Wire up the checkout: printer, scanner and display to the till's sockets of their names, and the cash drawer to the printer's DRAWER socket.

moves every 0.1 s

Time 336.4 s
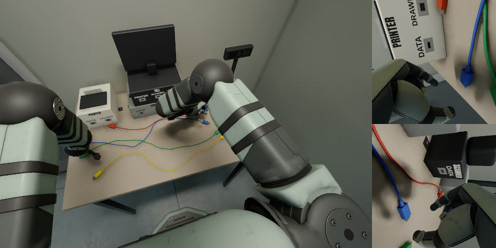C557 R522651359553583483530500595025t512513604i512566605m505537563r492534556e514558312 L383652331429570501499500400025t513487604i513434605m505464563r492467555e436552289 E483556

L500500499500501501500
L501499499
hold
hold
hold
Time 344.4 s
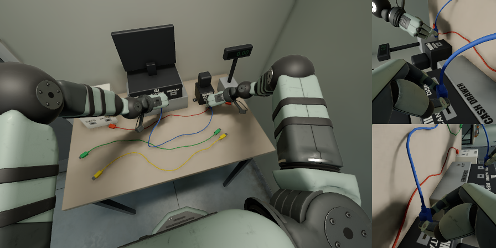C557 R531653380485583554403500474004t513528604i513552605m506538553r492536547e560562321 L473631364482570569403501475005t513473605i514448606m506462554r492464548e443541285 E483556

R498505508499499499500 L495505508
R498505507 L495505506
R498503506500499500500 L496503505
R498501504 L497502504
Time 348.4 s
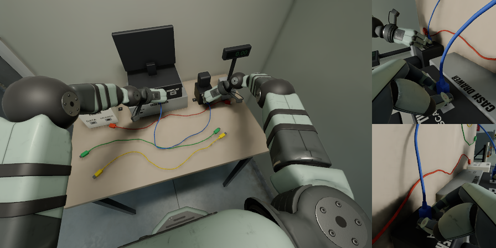C556 R529655391484583554411512456002t517530604i513552605m506538553r492536547e559579325 L470633374483571569401490486002t521471604i514450605m506462553r492464547e443549291 E483556

hold
Rt497530484i507468481 Lt498466481i507534480
R497500506501503501500t496526487i506471485 L492500512502498501500t497469484i506530483
R498500503501505502500t495524489i505473487 L492500510502497500500t496472487i505528486
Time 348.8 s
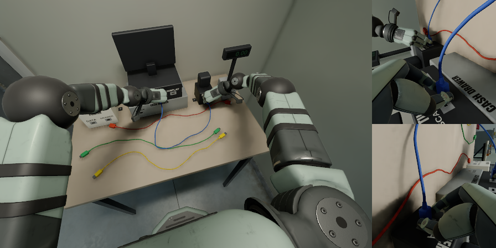C556 R529655391485583554410511458002t516530604i513552605m506538553r492536547e559578324 L470633374483571569402490485002t522470604i513450605m506462553r492464547e443549291 E483556

R498499501500505503500t494522490i504475488 L493500507503495498500t495475489i505526488
R499499500499505503500t494520491i504476489 L494500503503494497500t494476490i505524489
R499498499500504503500t495520492i504477490 L495500499503494496500t494477490
R499498498500504502500t495519492i502478490 L496499497502494496500t494478491i504523490
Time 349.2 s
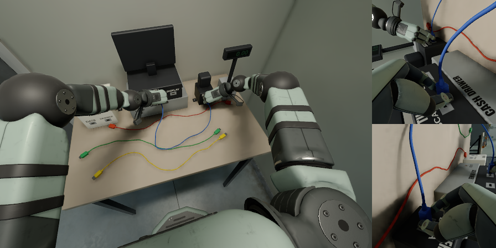C556 R529655388485582555407507464003t514529604i513552605m506538553r492536547e559574323 L471633371482570569402496479003t520471604i513449606m506462553r492464547e443547289 E483556

R499498497500503502500t496518493i503479491 L497499495502495496500t496478491
L498499495502496497500t498478491i504522490
L501500495501498498500t499484495i502517494r500499499
R499497498 Lt499490497i501512496
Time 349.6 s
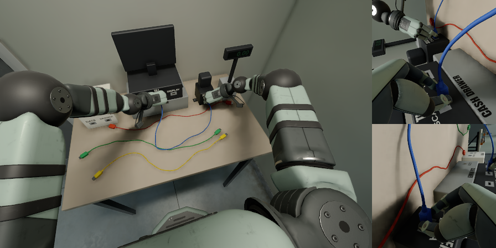C557 R530655387485582555406505466003t513528604i513552605m506538552r492536547e560572322 L471633369482569570403500474004t517472605i513449606m506462553r492464547e443546287 E483556

Ri504480492 Li501511496
Lt500489496
Rt498514495i503485494 Lt501489496
Rt499505499i501495499 L499498498500501501500
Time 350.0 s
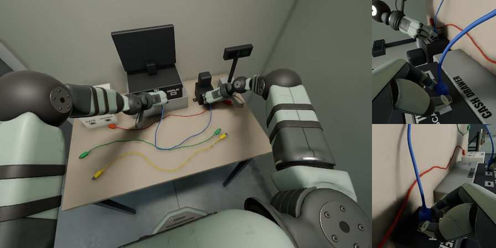C557 R529655387485582555406505466004t513528604i513552605m506538552r492536547e560571322 L471633369482569570403500475004t518472605i513449606m506462553r492463546e443545287 E483556

Rt500499500i499500500 L500499498500503503500
Ri500501500 L500499498500504504500
R500497497 L500499497500505505500
R500494495t499500500i500501500 L500498498499506506500e499502501
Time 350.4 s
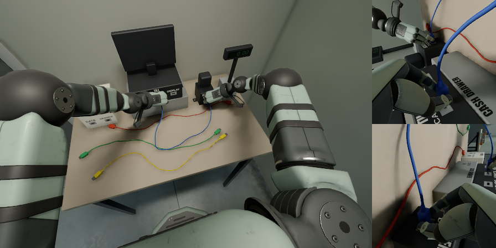C557 R530654387485582555406505466007t513526605i513554605m506538552r492536547e560571322 L471633369482569570402493481004t518472605i513449606m506462553r492463546e444545287 E483556

R501490492t499497500i500503500 L500498498499506506500i501510497
R501487490t499491500i499507500m500499503r500499502 L499499498500506505500e496503501
R501486490t500489500i500510500m500500505r500498505 L500499497500505505500
R501488491t500489500i500510500m500500506r500498507 L500499498500504504500
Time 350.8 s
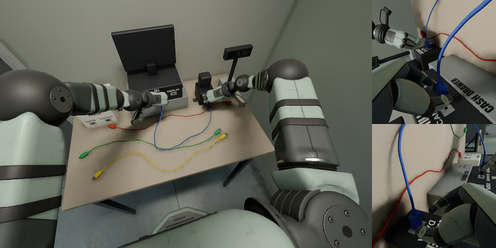C557 R530650384485582555406505466019t512518605i513562605m506537556r492534550e559564322 L471633369482568571402486489004t518472604i513448606m506462553r492463546e444545287 E483556

R501490492i500506500m500500505
R501494495m500500505r500500504 L500499499500501501500
Rt500499500
hold
Rm500500501r500500501
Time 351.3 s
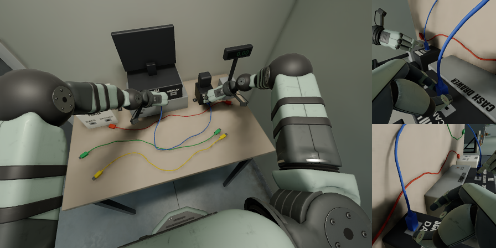C557 R531648383485582555406505466026t512513605i513566605m506537561r492534555e559561321 L471633369482567572402484490004t518472604i513448606m506462553r492463546e445545287 E483556

hold
L498499499
L497499501
L497499502
L498499503
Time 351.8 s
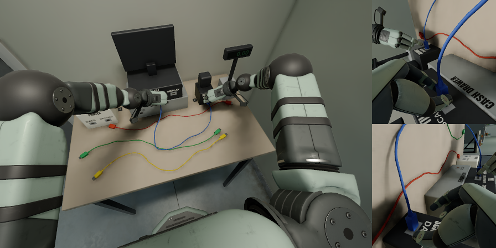C557 R531648383485582555406505466025t512513605i513566605m506537562r492534555e559561321 L471633370482567572402484490004t518472604i513448606m506462553r492463546e444545287 E483556

L498499502
L498499502
L498499502
L497500502t499490497
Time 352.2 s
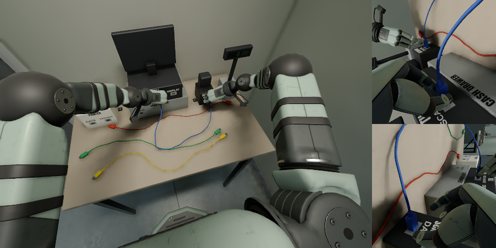C557 R531648383485582555406505466025t512513605i513566605m506537562r492534555e559561322 L470633371482568572402484490004t519471604i513448606m506462553r492463546e444546288 E483556

Lt500488496i502513496
L498499501t500486496i502515495
Lt501484495i503517494
Lt500483494i503519493
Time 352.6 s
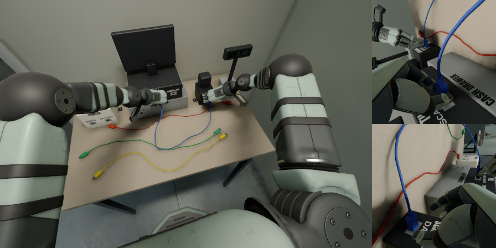C557 R531648383485582555406505466025t512513605i513566605m506537562r492534555e559561321 L470633371482568571402484490003t520471604i513448606m506462553r492463546e444546288 E483556

Lt501478490i505524489r500501501
L497499502500501501500t502467482i508534481m500500501
L497499504500502502500t502465480i509536478
L496499505500502503500t501466480i509537477
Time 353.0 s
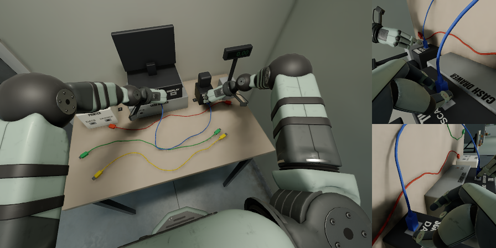C557 R531648383485582555406505466025t512513605i513566605m506537562r492534555e558561322 L470633372482568571402482493000t523468604i513448606m506462553r492464547e444547288 E483556

L495500506499502503500
L494500508500502503500m500500499
L493500508500502503500t497470482i509538476
L493500509
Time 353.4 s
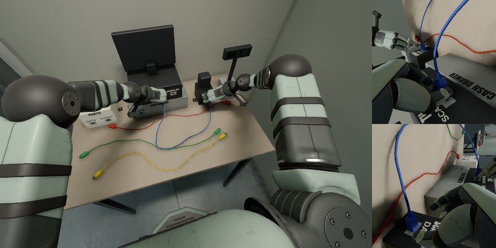C556 R530648384485582555406505466025t512513605i513566605m506537562r492534555e558561323 L469633374483568571402478497000t526465602i513448606m506462553r492464547e444548289 E483556

L492500509501500501500
L493500509t493470482
L493500509501499501500
hold
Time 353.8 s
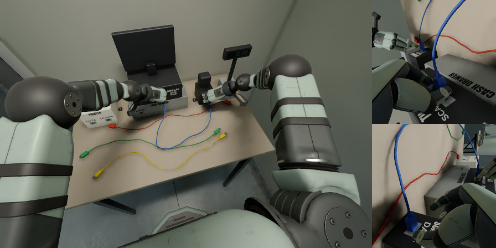C556 R530648384485582555406505466025t512513605i513566605m506537562r492534555e558562323 L469633375483569570403477499000t526464602i513447606m506462552r492464547e444549290 E483556

hold
L494501505t497478489i506531485
L495501502t498492497i502512497
L496501500502498500500t500501500i500499500
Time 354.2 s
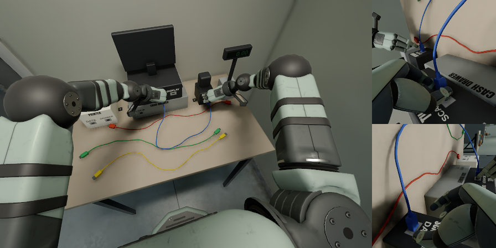C556 R530648384485582555406505466025t512513605i513566605m506537562r492534555e558562323 L469633374483569571403477498000t526465602i513447606m506462552r492464547e444549290 E483556

L497501497502497498500
L499501492502494495500t500501500e493497498
L501501487501491492500t500501500i500501499
L504501483501489490500t500503500i500499499
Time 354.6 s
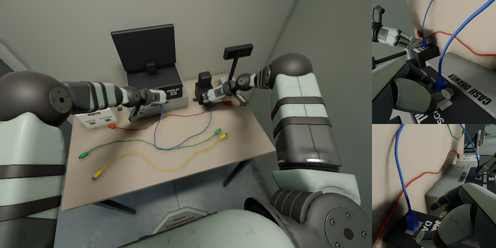C557 R531648383485582555406505466025t512513605i513566605m506537562r492534555e559561321 L470633370481569570402485488002t526468602i512444606m506462552r492464547e443546287 E483556

L505500481502489488500t496508501i500496499m500501502r500501502
L505500483502490489500t492511502i500497499m500501505r500501504
L503500487502492492500t489510502i500499500r500501504
L502500493501495495500t491505501i500501500m500500505r500501505
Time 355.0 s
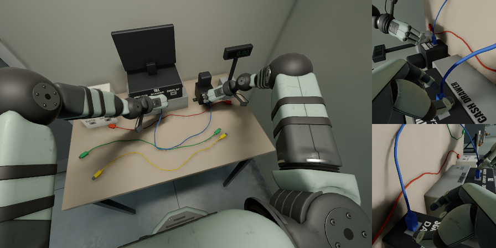C557 R531648383485582555406505466025t512513605i513566605m506537562r492534555e559561321 L472634364481569570403499475013t517478604i512441605m506464557r492465551e440543286 E483556

Lm499500505r500501504
Lm500500502r500501504
Lt498500500i500501500m500500502r500500502
L499499498i501502500m500500502
Lt499497501i500505500
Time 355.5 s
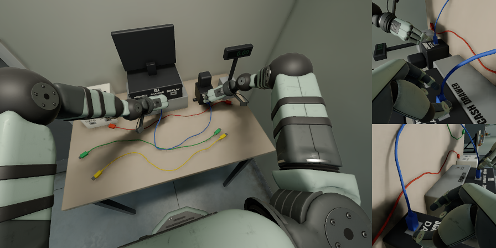C557 R531648383485582555406505466025t512513605i513566605m506537562r492534555e559561321 L472634364482570569403500474013t513478604i512442605m506464560r492466555e440543286 E483556

L499499500i501505500
L499500501t500496500i500505500
L499500501t500495500i500505500
L498499501500500501500t501490497i501509497
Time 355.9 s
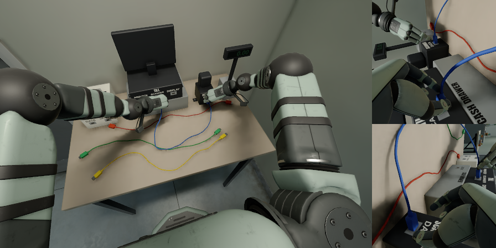C557 R531648383485582555406505466025t512513605i513566605m506537562r492534555e559561321 L472634365482570569403500474006t513475605i513448606m505464562r492466555e440544286 E483556

L498499501500501501500t500499500i500502500
L498498501500502502500t500497499i500503499
L497497502499502502500t501491497i502510497m500500498r500500498
L496497504499503503500t502481493i504518492m500500497
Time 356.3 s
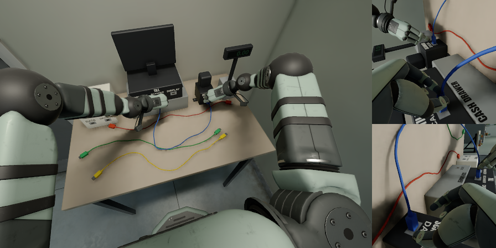C557 R531648383485582555406505466025t512513605i513566605m506537562r492534555e559561321 L471633366482570569403498476000t513470604i514453604m505464562r492466555e440544286 E483556

L495498505500503503500t501481492i503518491r500500497
L494499506500503503500t501484494i503516493m500500497
L494499506500503503500t501488496i503513495r500500498
L494499506500502503500t499491497i500510496m500500497r500500498
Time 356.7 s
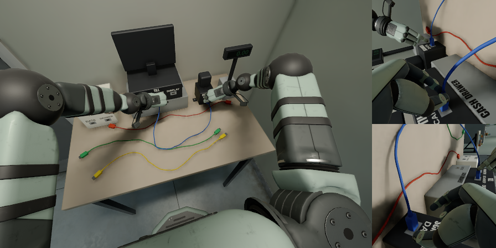C557 R531648383485582555406505466025t512513605i513566605m506537562r492534555e558561322 L470633367482570569402494482000t516468603i516453605m505464558r492466552e441544287 E483556

L494500506500502503500t498494498i499508497r500500498
Lt497497499i499506498m500500497r500500498
Lt498499500i500505499r500499498
Lt497500500i500503499m500499499
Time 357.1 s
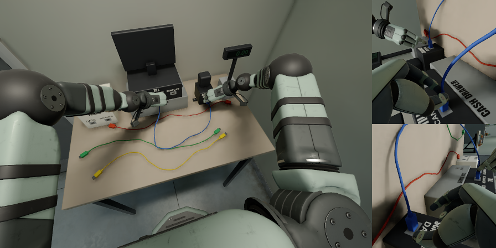C556 R530647384485582555406505466025t512513605i513566605m506537562r492534555e558561322 L470633368483570569402491484000t516467603i514452605m505464555r492466549e441545288 E483556

Lt497501500m500499501r500499500
L494500506501499501500t497502501i499502500m500500502r500500501
L495500504t497505501i499499500r500500503
L497500501t497509501i499494500m500499503r500501504
L498500498t497512501i499490500m500499504r500501505
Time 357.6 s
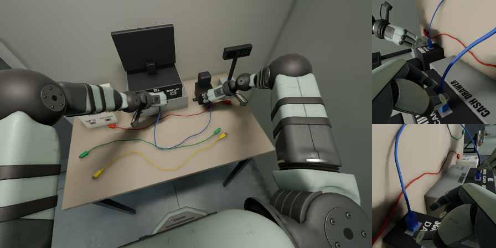C556 R530648384485582555406505466025t512513605i513566605m506537562r492534555e558561322 L470633367482570569402491484000t515469603i514451605m505463557r492465552e441544287 E483556

L501500496t497512501i499490500r500501504
L503500494i499491501
L504499492t500503500i500496500m500500502
Li500499500
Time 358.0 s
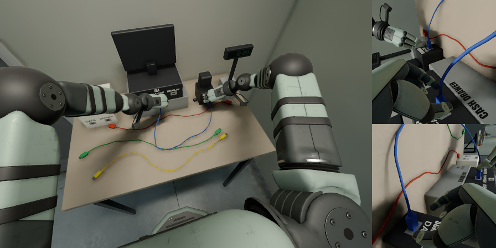C557 R531648383485582555406505466025t512513605i513566605m506537562r492534555e559561321 L472633365481570569402491483016t512480604i513440605m506462560r492466555e443543286 E483556

Li500501500
Lm500501501
hold
hold
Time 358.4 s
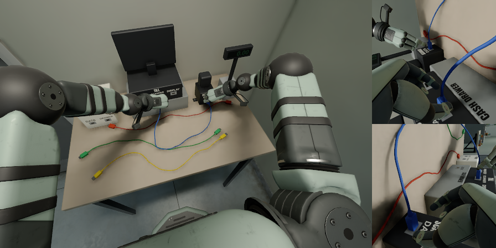C557 R531648383485582555406505466025t512513605i513566605m506537562r492534555e559561321 L472633365481569570402491483016t513480604i513441605m506463562r492466555e443542286 E483556

hold
Lt500504500i500496500
L500499498t500507500i500493500
Li500494500
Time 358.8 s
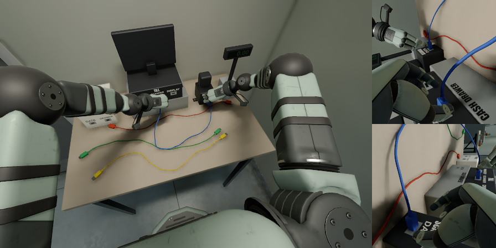C557 R531648383485582555406505466025t512513605i513566605m506537562r492534555e559561321 L472633365481569570402491483022t513484604i513436605m506463562r492466555e443542286 E483556

R499499498
L499499498
hold
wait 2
R501499496 L500498495
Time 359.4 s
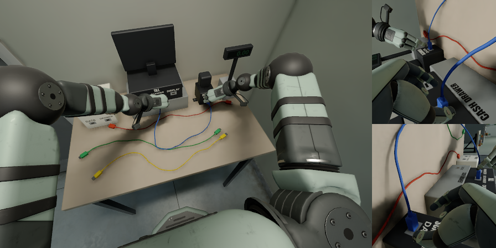C557 R531648383485582555406505466025t512513605i513566605m506537562r492534555e559560321 L472633365481569569402491483026t513487604i513435605m506463562r492466555e443542286 E483556

R503499492500501500500 L502496490
R507498486501503500500 L503492481
R510498479501506500500 L502490471500499500500
R514499475502510500500 L493488462500496499500
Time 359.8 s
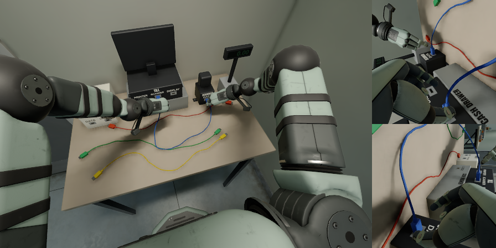C557 R535648377488582557404505472025t512513605i513566605m506537562r492534555e558556320 L472630356481569569402491482026t513487604i513434605m506463562r492466555e443537283 E483556

R515499473503514500500 L479490457501491499500
R516499474504517500500 L466493459501485499500
R517500478504520500500 L457496463501479499500e485483486
R520501485504522500500 L454500470501476498500e486489490
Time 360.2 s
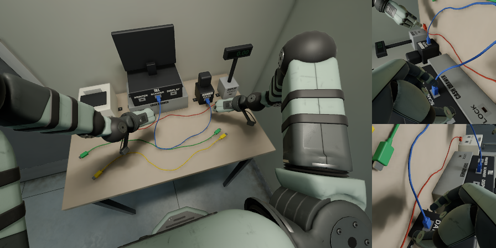C557 R542648368504578562400506499025t512513605i513566605m506537562r492534555e559548318 L457628340466569564409493459026t513487604i513434605m506463562r492466555e439527277 E483556

R521502494504522500500 L454503476501475498500
R520502504505521500500 L455508485502474498500
R517502513505522500500e503501500 L456513493502473499500
R513502520504522500500 L457519504501474499500
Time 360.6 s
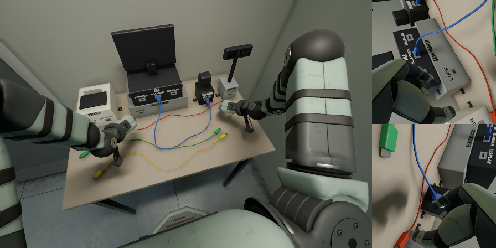C557 R550649370521574563404505526025t512513605i513566605m506537562r492534555e561546317 L440631335448569551427496432026t513487604i513434605m506463562r492466555e437527276 E483556

R510502524504522500500 L458524515501474499500
R509503526504521500500 L460529523502476498500
R509503528504519500500 L463533528502478498500
R510503528504516500500 L468532527501483499500
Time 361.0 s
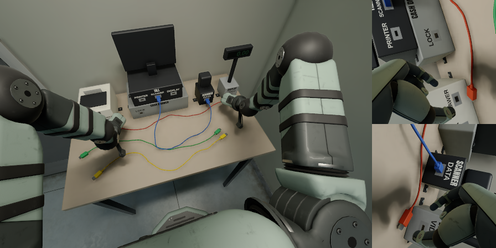C557 R556650382541571558418501557025t512513605i513566605m506537562r492534555e558548318 L421645344435570530458500409026t513487604i513434605m506463562r492466555e436540284 E483556

R510505525503512500500 L474528523500489500500
R508507518502507500500 L482523515500494500500
R505509509 L490518508
R502507503 L496512502
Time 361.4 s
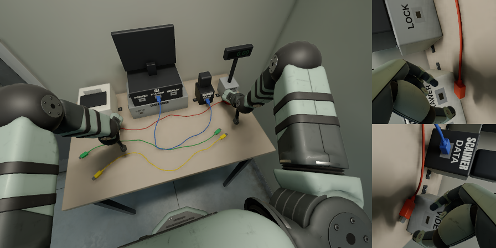C557 R559654389546570555423500564025t512513605i513566605m506537562r492534555e558553320 L415653350433570525465500406026t513487604i513434605m506463562r492466555e434553288 E483556

hold
hold
hold
hold
R497503501 L500504499
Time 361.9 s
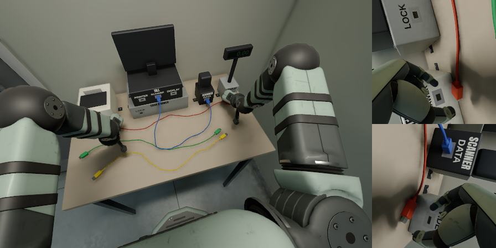C557 R560654390546569556423500563025t512513605i513566605m506537562r492534555e558555320 L415655350433570525465500406026t513487604i513434605m506463562r492466555e434554289 E483556

R496508504 L500508498
R495512504 L500512498
R496514503 L500513498
R498513501 L500513498
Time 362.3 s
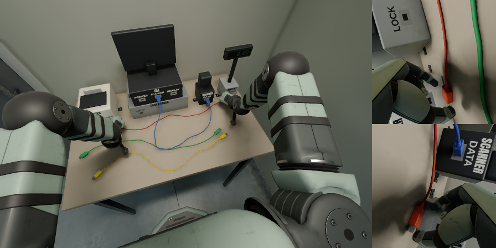C557 R558659391546569556423500563025t512513605i513566605m506537562r492534555e556560321 L415659350433570525465500406026t513487604i513434605m506463562r492466555e434558290 E483556

R499510500 L500511498
R499506498 L500507498
R500504497 L500504496
R501501493 L501501494
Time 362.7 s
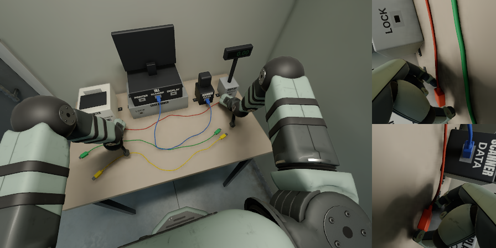C557 R558663391546569556423500563025t512513605i513566605m506537562r492534555e556563322 L415663349433570525465500406026t513487604i513434605m506463562r492466555e434561290 E483556

R503499488e505498499 L502500490
R504498482 L503499486e496499499
R505499479 L504499484
R505499478 L504499484
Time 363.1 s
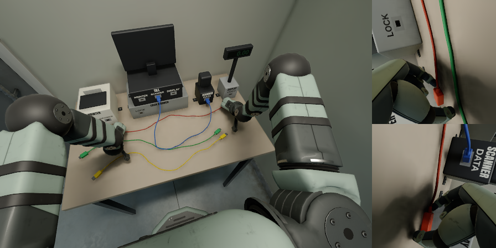C557 R560663384546569556423500563025t512513605i513566605m506537562r492534555e558561322 L417663344433570525465500406026t513487604i513434605m506463562r492466555e433560290 E483556

R505497481500501500500 L503499486
R503489488500503500500 L501495491
R500482497500508500500 L500490496
R497483503499517500500e490485498 L498486501501501500500
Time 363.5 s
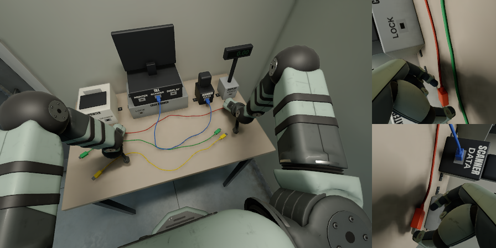C557 R561659381550570551428500570025t512513605i513566605m506537562r492534555e559556320 L417660341433570525465500406026t513487604i513434605m506463562r492466555e433558290 E483556

R496488505499525499500e479492500 L496485504
R496491508500530499500e467502502 L492486510500503500500
R496492509500534499500e464514504 L489490514500506500500
R496493508501531499500 L490492515500507500500
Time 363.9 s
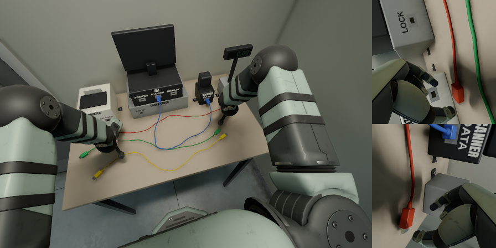C557 R560655384567570525464501593025t512513605i513566605m506537562r492534555e548556321 L414656346434569530459500409026t513487604i513434605m506463562r492466555e433553289 E483556

R498495505501525499500 L493495511500506500500
R500498502500515500500 L496496506500504500500
hold
hold
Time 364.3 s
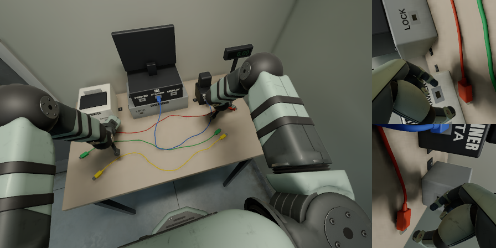C557 R560655384571570513482500598025t512513605i513566605m506537562r492534555e543560322 L413655349436569533455500411026t513487604i513434605m506463562r492466555e433552288 E483556

hold
R500499499500501500500t500501500i500499500
R500499499500503500500t500504500i500496500 L500500499500498500500t500496500i500504500
R500500498501504500500 L500501499500497500500
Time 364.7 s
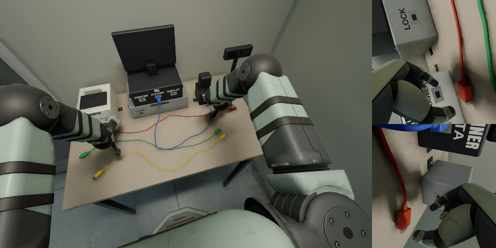C557 R560655384571570511484500599023t512515605i513564606m506537562r492534555e543561322 L413655349435570531456500410023t513486604i513436605m506463562r492466555e433553288 E483556

R500501498501507500500t501510498i501490498m500500499r500500498 L500502499500495500500t501483497i502516497m500500498r500500498
R500502498500511500500t500502500i500498500m499500500r500499500 L500502499500492500500t500499500i500502500m500500501r500499500
R501501499501514501500t500506499i500494499r500500499 L500503499500490500500t500494499i500507499m499500500
R502502499501516501500t500497501i500503501m500500501r500500501 L500504498500488500500t499505501i499494501m500500501r500500501
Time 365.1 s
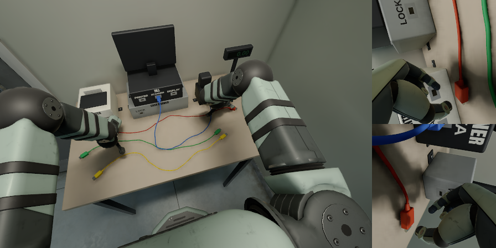C557 R561656384571570502498499600015t513520604i513559605m505537562r492533555e540565322 L413656349433570525465500406013t513479604i513443605m505463562r492466555e433555289 E483556

R502503499501517501500i500502500 L500505498501487500500
R502505498501517500500 L501506498501488500500t500504501
R502506498501515500500t500499500 L500509498500490500500
R501508498501512501500 L500512499500493500500
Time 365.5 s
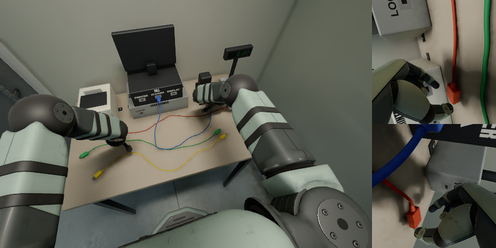C557 R561658383569571485524498597018t513518605i513561605m505537562r492534555e535575321 L413660348429570512483500401018t513482604i513439605m506463562r492466555e435560290 E483556

R501510498 L500512499500496500500
R501511498500502500500 L501510499
R501507498 L500505498
hold
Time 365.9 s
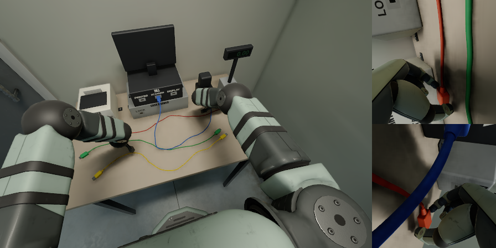C557 R561663383568571482527498596018t513518605i513561605m505537562r492534555e533581320 L413663348429570511485500401019t513482605i513439605m506463562r492466555e435565291 E483556

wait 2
L500500499
hold
R501498498
hold
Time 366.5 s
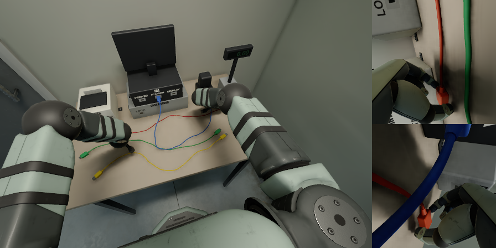C557 R561663383568571483527498596018t513518605i513561605m505537562r492534555e533581321 L413664348429570511485500401019t513482605i513439605m506463562r492466555e435565291 E483556

hold
hold
R501500499499500494500t500504500i500498500 Lt500496500i500502500
R500501499497500489500t500505500i500496500 Lt500494500i500504500
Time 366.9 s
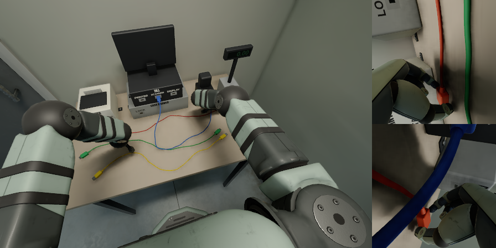C557 R562663383571567482527498596016t513520605i513560605m505537562r492534555e532583320 L413664348429570511485500401017t513481605i513440605m506463562r492466555e435565291 E483556

Rt500505500
R499499498499500497500t500505500i500496500 Lt500495500i500504500
Rt500504500i500496500 Lt500496500i500504500
Rt500504500 Lt500496500i500504500
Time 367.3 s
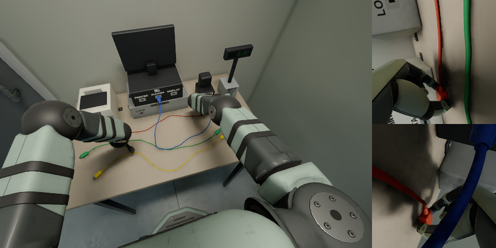C557 R562663383575564480527498596009t513525605i513556605m505537562r492534555e528590318 L413664348429570511485500401009t513476605i513444605m506463562r492466555e435565291 E483556

Rt500505500i500496500 Lt500495500i500504500
Rt501513496i502488497m500500499r500500499 Lt501487496i502512496m500500499r500500499
Rt502526488i504475489m500500497r500500497 Lt503474489i504525489m500500497r500500497
Rt505535480i507466480 Lt505464480i507534480
